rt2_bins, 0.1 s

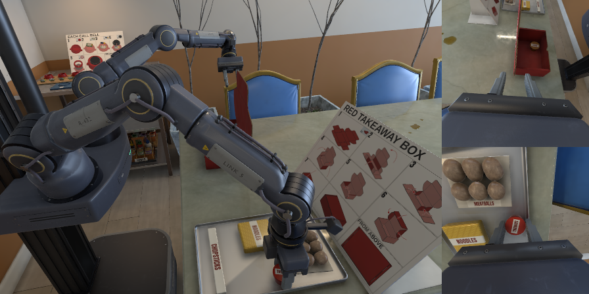R 577 -449 28, 0 0 -100, -2 -100 0, 42. L 610 322 212, -3 -72 -69, -100 2 2, 40. Base. Camera 421 -770 571, 9 85 -52, 99 -14 -5

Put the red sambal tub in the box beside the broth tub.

0 128 128 128 128 128 128 162 128 128 128 128 128 128 161 128 128 128
